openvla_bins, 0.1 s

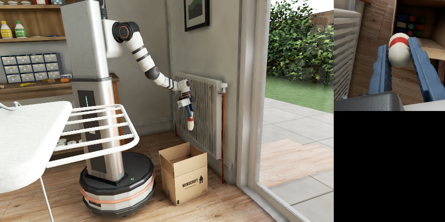R 176 20 1440, 29 95 8, -63 25 -74, 26. Camera 990, -6 -96 -28

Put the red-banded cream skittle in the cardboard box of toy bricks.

123 141 116 127 139 130 1
